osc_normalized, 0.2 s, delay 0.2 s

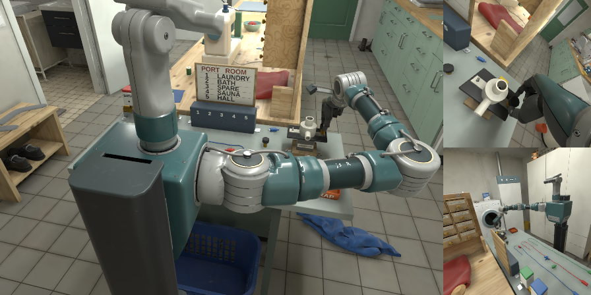R 593 -373 1008, 0 1 -100, 99 11 0, 13, tips 17 28 124, 16 68 125, 7 43 69, -9 40 61, -21 40 55. Base. Camera -380 -223 1558, 80 18 -58, 22 -97 0

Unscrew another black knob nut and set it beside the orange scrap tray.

[-0.001, -0.001, 0.002, 0.001, 0.011, -0.627, 0.73, -0.015, -0.003, 0.001, -0.006, 0.002, 0.000, -0.006, 0.000, 0.029, -0.006, -0.001, 0.035, -0.002, -0.006, 0.031, 0.000, 0.000, 0.000]
